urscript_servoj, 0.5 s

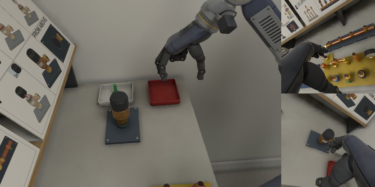R joints 81 15 -36 124 17 -103 -3, 332 -423 233, -5 5 -100, 85 -52 -7, 75, tips 15 2 124, 24 91 125, 6 92 125, -10 40 66, -21 39 60. L joints -71 35 31 104 -40 -98 21, 425 -52 263, 0 0 -100, -100 0 0, 96, tips 15 12 123, 21 -106 124, 4 -106 125, -13 -107 122, -28 -104 102. Torso joints 673. Base. Camera 582 4 591, -23 -73 -65, -94 35 -6
servoj([1.4160, 0.2634, -0.6330, 2.1695, 0.2886, -1.7996, -0.0535]) # right
rq_move(57) # right
set_thumb([0.015, 0.002, 0.124]) # right
set_index([0.024, 0.091, 0.125]) # right
set_middle([0.006, 0.092, 0.125]) # right
set_ring([-0.010, 0.040, 0.066]) # right
set_little([-0.021, 0.039, 0.060]) # right
servoj([-1.2366, 0.6054, 0.5384, 1.8095, -0.7009, -1.7143, 0.3684]) # left
rq_move(0) # left
set_thumb([0.015, 0.012, 0.123]) # left
set_index([0.021, -0.106, 0.124]) # left
set_middle([0.004, -0.106, 0.125]) # left
set_ring([-0.013, -0.107, 0.122]) # left
set_little([-0.028, -0.104, 0.102]) # left
set_torso([0.673])
set_base([0.000, 0.000, 0.0000])

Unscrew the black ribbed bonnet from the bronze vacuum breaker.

servoj([1.0279, 0.5159, -0.5819, 1.8601, -0.1182, -1.9998, 0.8984]) # right
rq_move(63) # right
set_thumb([0.015, 0.003, 0.124]) # right
set_index([0.024, 0.090, 0.125]) # right
set_middle([0.006, 0.090, 0.125]) # right
servoj([-1.2373, 0.6049, 0.5384, 1.8114, -0.7009, -1.7154, 0.3683]) # left
set_base([0.000, 0.000, 0.0002])
